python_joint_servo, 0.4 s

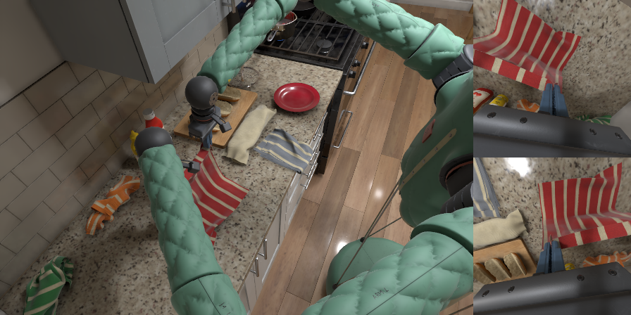R joints 113 15 -111 94 -74 74 83, 777 106 654, 9 -1 -100, 15 99 0, 2. L joints 100 54 -94 102 92 -88 -130, 807 312 654, 9 -1 -100, -3 100 -1, 2. Torso joints 717. Base. Camera 411 681 1366, 27 -58 -76, -94 -33 -8
right.servo_j([1.973, 0.260, -1.930, 1.645, -1.294, 1.292, 1.442])
right.gripper.move(0.002)
left.servo_j([1.746, 0.940, -1.649, 1.785, 1.611, -1.538, -2.266])
left.gripper.move(0.002)
torso.move(0.717)
base.move(0.000, 0.000, 0.000)

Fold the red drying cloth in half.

right.servo_j([1.922, 0.243, -1.948, 1.550, -1.303, 1.284, 1.369])
right.gripper.move(0.001)
left.servo_j([1.722, 0.877, -1.681, 1.679, 1.609, -1.506, -2.318])
left.gripper.move(0.000)
